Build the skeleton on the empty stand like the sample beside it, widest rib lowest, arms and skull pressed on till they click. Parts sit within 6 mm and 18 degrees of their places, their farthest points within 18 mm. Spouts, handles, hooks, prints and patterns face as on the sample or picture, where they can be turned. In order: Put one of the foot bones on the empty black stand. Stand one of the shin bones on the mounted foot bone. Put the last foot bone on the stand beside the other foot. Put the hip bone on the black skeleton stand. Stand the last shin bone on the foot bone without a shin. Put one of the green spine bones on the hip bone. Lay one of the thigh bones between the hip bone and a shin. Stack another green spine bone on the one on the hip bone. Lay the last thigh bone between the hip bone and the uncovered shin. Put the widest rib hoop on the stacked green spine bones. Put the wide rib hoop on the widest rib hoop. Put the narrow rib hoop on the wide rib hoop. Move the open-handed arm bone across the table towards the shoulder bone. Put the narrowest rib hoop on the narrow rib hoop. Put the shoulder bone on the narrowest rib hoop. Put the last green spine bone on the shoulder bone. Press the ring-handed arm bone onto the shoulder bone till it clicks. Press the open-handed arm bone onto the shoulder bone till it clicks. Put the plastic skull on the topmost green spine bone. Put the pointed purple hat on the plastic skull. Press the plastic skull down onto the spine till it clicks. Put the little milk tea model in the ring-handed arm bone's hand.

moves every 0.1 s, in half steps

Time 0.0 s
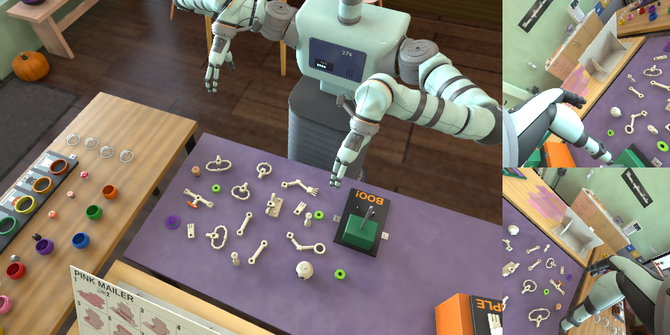C556 R466664437500600500449500414080t513490603i518589604m503590605e436644515 L543683369500600500551500586081t513510603i518411604m503410605e626659381

R501498502 L501498502
E510494
E535478
E568458
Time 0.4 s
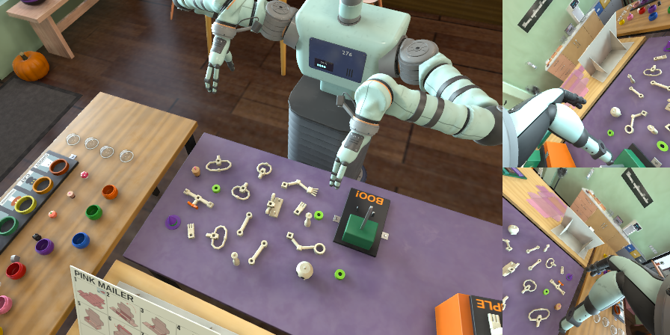C556 R466665437500600500449500414080t513490603i518589604m503590605e436644515 L542683369500600500551500586081t513510603i518411604m503410605e626659381

E595441
E605435
L502496501 E594442
R502496502 E565460
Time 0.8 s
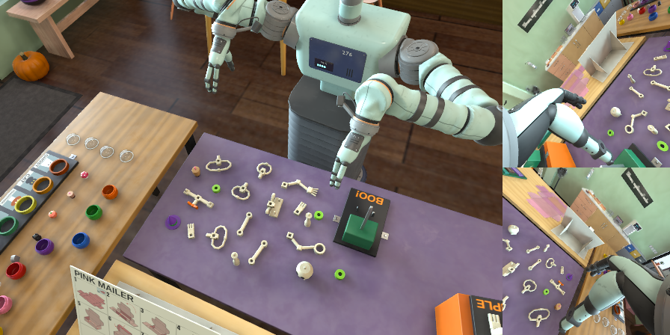C556 R466664437500600500449500414080t513490603i518589604m503590605e436644515 L543683369500600500551500586081t513510603i518411604m503410605e626659381

hold
hold
hold
hold
hold
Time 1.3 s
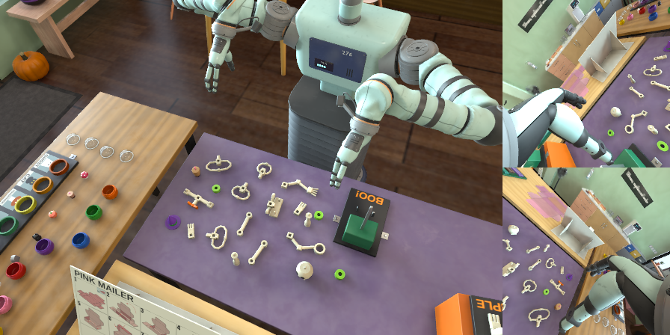C556 R466664437500600500449500414080t513490603i518589604m503590605e436644515 L543683369500600500551500586081t513510603i518411604m503410605e626659381

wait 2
R504498502
R508502503500500496500
R514506499501502488500e500500496
R524510498500504480500e500500498
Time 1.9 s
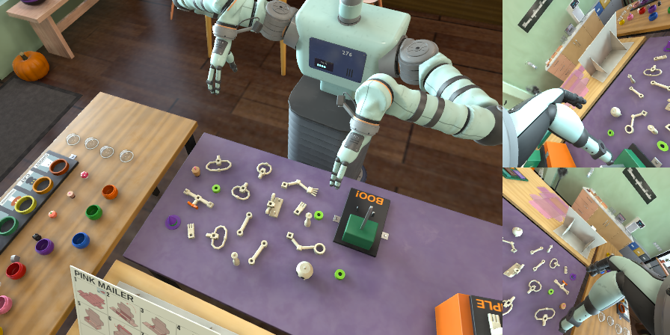C556 R469666437506600501448504415080t513490603i518589604m503590605e436644514 L543683369500600500551500586081t513510603i518411604m503410605e626659381

R534514499500506472500e500502496
R542518498503510464500e498502498
R550520498504514456500e500500498
R560518499507518446500e498504498
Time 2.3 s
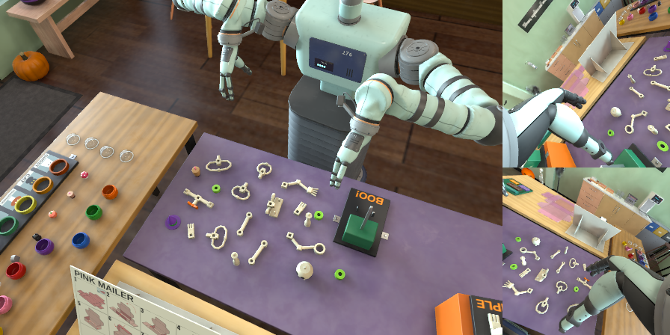C556 R478670436531595501445519419080t513490603i518589604m503590605e436644514 L543683369500600500551500586081t513510603i518411604m503410605e626659381

R570514500512522437500e498504496
R576508501516530427500e498504498
R578500499523538420500e500500498
R577488497532546412500e500500498
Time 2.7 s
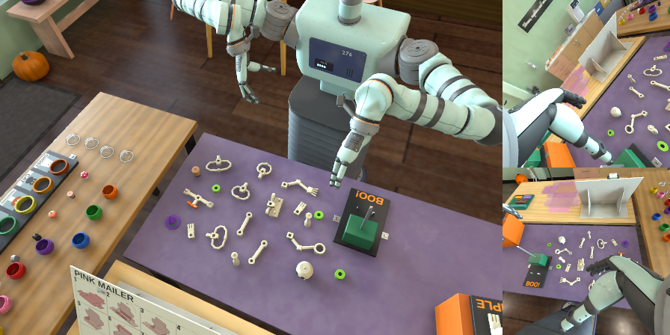C556 R498671436580560498451564440080t513490603i518589604m503590605e436644514 L543683369500600500551500586081t513510603i518411604m503410605e626659381

R573476490540556405500e498504498
R564466481551564400500e498504498
R549460472561568395500e498504498
R528456460572574392500e498504500
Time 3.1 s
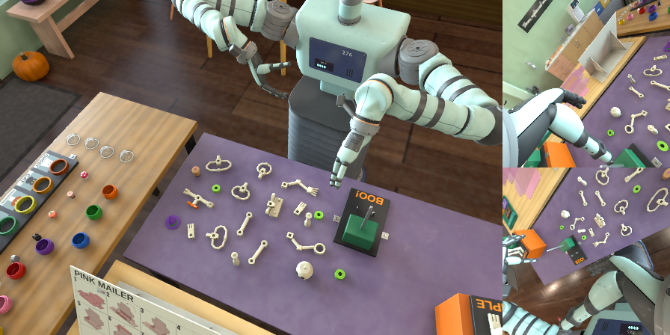C556 R510663430595504469491598484080t513490603i518589604m503590605e436645513 L543683369500600500551500586081t513510603i518411604m503410605e626659381

R503440442572576390500e500500496
R479406422558576387500e501498492
R452378411544576387500e501496492
R425376413540576385500e503492490
